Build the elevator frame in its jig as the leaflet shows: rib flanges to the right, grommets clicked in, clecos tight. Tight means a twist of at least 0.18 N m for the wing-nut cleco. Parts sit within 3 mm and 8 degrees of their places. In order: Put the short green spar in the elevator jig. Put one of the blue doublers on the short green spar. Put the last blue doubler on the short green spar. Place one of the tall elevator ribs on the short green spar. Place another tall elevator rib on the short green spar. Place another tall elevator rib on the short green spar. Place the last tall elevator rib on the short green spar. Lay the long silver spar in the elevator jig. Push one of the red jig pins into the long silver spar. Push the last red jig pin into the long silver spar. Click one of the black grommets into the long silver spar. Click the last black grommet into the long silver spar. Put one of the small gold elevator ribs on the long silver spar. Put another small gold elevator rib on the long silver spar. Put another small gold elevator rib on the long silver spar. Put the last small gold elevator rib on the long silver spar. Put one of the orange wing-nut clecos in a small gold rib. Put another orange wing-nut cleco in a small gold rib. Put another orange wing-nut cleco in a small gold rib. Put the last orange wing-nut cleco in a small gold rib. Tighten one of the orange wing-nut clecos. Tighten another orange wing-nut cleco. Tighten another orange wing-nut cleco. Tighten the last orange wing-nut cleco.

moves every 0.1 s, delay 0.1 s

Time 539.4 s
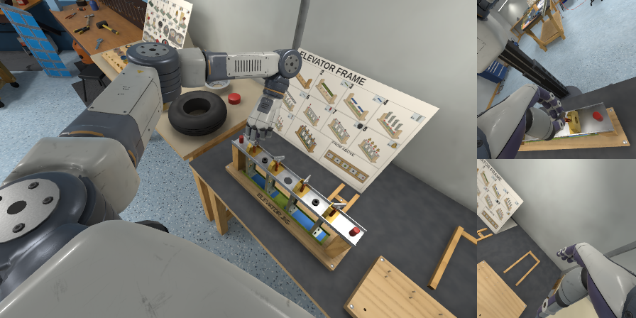C553 R646539235500600500556500583096t515488623i521606624m504606625r487607622l472604602e623549159 L514621362501600500551500586009t516465623i524439625m506441624r491458557l478459552e458560350

L500500500t500504501m501497501r500501506l501501505
hold
L500496500500488500500m500499500r500500504l501501504
L500489501500466500500m500499500r500500502l500500502e480496500
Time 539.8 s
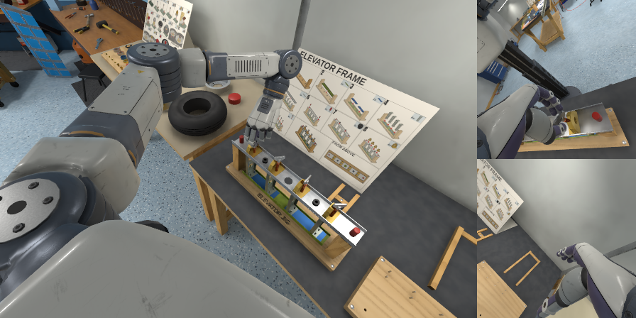C553 R646538235500600500556500583096t515488623i521606624m504606625r487607622l472604602e624549159 L514621362500600500551500586022t515472624i524434625m506436625r490460564l479461557e458560350

L498488501500450501500e467496499
L498493501499445500500r500500501e457499496
L498498500499444499500e451501493
L499499500500443499500
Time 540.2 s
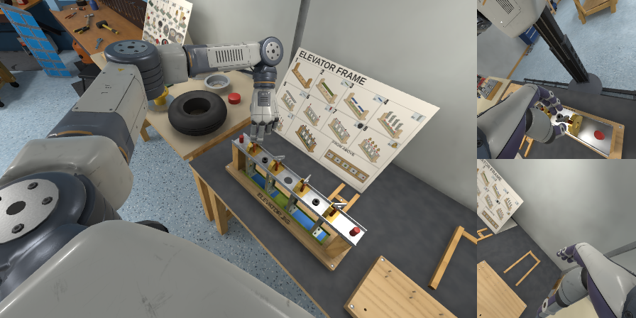C553 R646538235500600500556500583096t515488623i521606624m504606625r487607622l472604602e624549159 L514617362499600500491500600022t515472625i524434625m506435625r490460566l479461559e446559349

L500500500500443500500
L500500499500444500500e452497484
L500499500500446499500
L500500500500451498500
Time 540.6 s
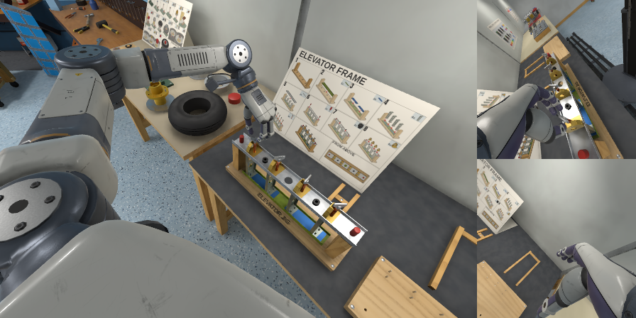C553 R646538235500600500556500583096t515488623i521606624m504606625r487607622l472604602e624549159 L514617362498600500421499561022t515472625i524434625m506435625r490460566l479461559e426559344

L499501499501455499500e471491486
L500500499501459500500
L501499499500462499500
L501500499500463499500
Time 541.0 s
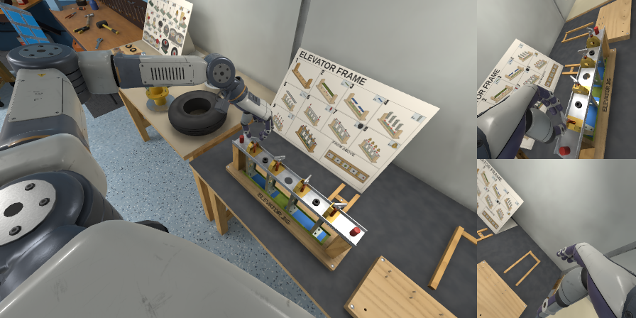C553 R646538235500600500556500583096t515488623i521606624m504606625r487607622l472604602e624549159 L514617362499600500400499498022t515472625i524434625m506435625r490460566l479461559e414555338

L500500499500464500500
Re499500500 L500500500500463500500e502512501
L501501501501460500500t500494500i500504500m500505500e507523503
L500508501501454501500e519529508
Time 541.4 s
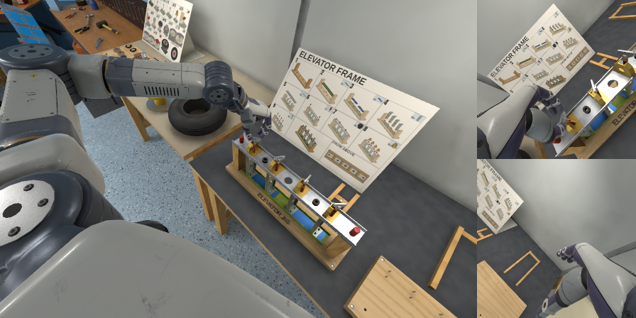C553 R646538235500600500556500583096t515488623i521606624m504606625r487607622l472604602e624549159 L514617362500600499415500447022t515472625i524434625m506435625r490460566l479461559e412557337

L501512501500453500500i500504500m500505500
L501510500500479500500t500495500i500505500m500505500
L501504500501510500500t500495500m500505500
L499501500500532501500i500505500e483491492
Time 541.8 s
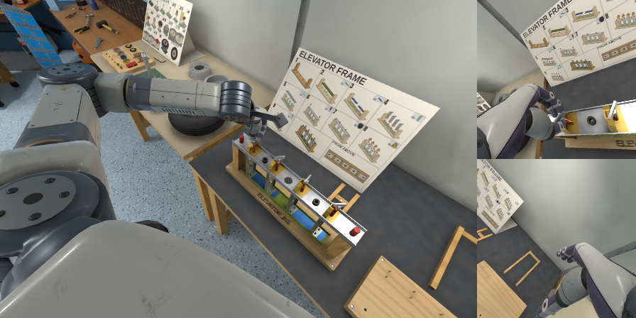C553 R646538235500600500556500583096t515488623i521606624m504606625r487607622l472604602e623549159 L514620362500600500454500411011t515466625i524439625m506441625r490460566l479461559e418565340

L498500500500541501500t500494498i499502499m500502499e483479493
L498501500499543500500t501486494i498507497m499505497r500500497l500500498e487477495
L499501501499540499500t501482493i498509496m499506496l501500497
L501500501499537499500t501486494i498510496r500500497
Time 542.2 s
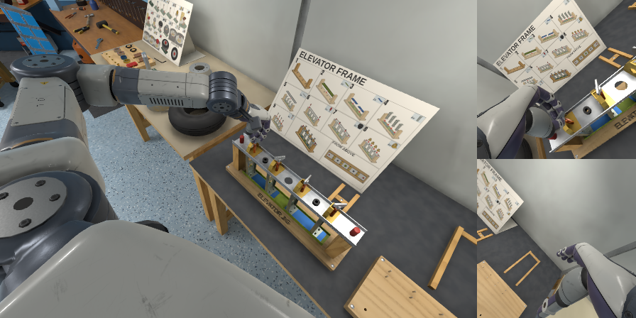C553 R646538235500600500556500583096t515488623i521606624m504606625r487607622l472604602e624549159 L514621362499600500415499447003t515461624i524440625m506445624r490460565l479461559e413559337

L501500501500536499500t502483493i498513495m500507496r500500497l501499497
L500500500500537499500t502482492m500508496r500500497e510499506
L500500500500539499500t502481492i498514495m500509496r500500497l500500498
L500500501500540500500i498512495r500500497l500500498
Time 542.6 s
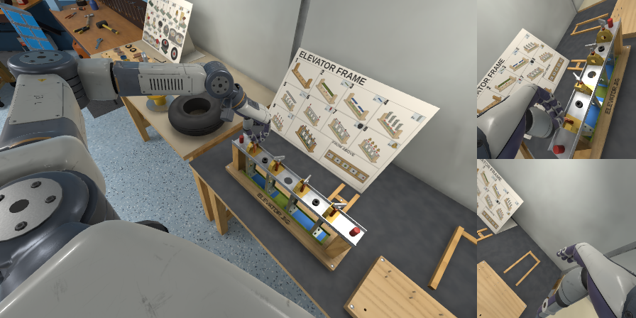C553 R646538235500600500556500583096t515488623i521606624m504606625r487607622l472604602e624549159 L514621362500600500400500499000t516459623i524442625m506446623r490460561l479460555e414558338

L501500500499547500500t501482493i498512496l500500498e529504514
L501500500499555500500t501484493i498510496m499507496r500499497l500499498
L501500500500559500500t500486495i498509497m499506497l500499498
L501500500500559500500t500489496i498508497
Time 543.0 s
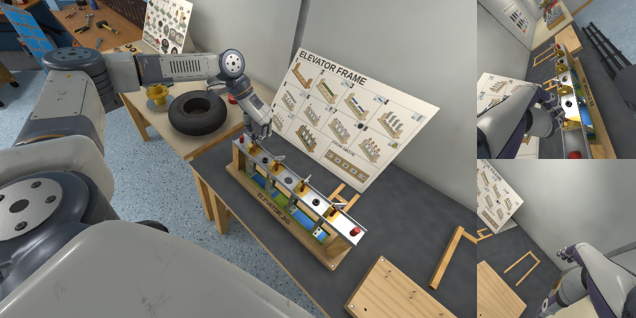C553 R646538235500600500556500583096t515488623i521606624m504606625r487607622l472604602e624549159 L514621362500600500422500562000t516459623i524443625m507446624r490460558l479460553e426560344

L500500500500560501500t500491497i498507498m500505498r499499499l500499499e555501512
L500500499501560501500t500493497i499505498m500503498
L500500499501561501500t500497499i500502499m500501499r500499500e548495505
L500500500501557501500t500501500i500499500m500499500r501501500l500501501e540489503
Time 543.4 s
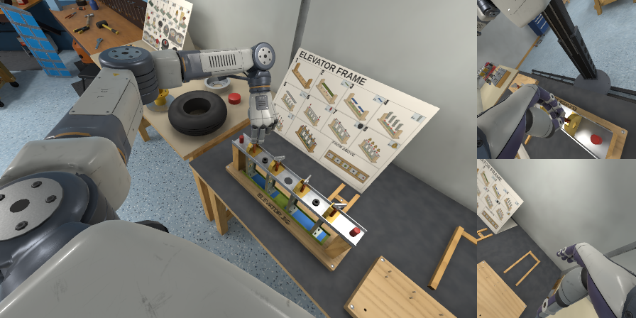C553 R646538235500600500556500583096t515488623i521606624m504606625r487607622l472604602e624549159 L514621362501600500498500600000t516460623i523442625m506447624r490459556l478459551e448562349

L500500501500538502500t500502500i500497500m500497500
L500500501501515502500t499504500i500496500m500494501
L499501501501503501500t499509500i500493500m500491501r499500503l501501502
Lt499510500i500493500m500492501r499501504l501502503
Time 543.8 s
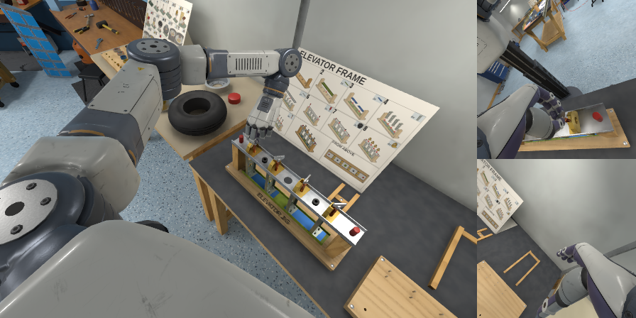C553 R646538235500600500556500583096t515488623i521606624m504606625r487607622l472604602e623549159 L514620362500600499551501586006t516463624i524439625m506444624r491460557l478459552e458559350

Lt499507501i500497500m500494501r499500507l501501505
L500499500500497500500
L500494499500479500500l500500502
L499489500501458500500i500501500r500500502l500500502e470497499
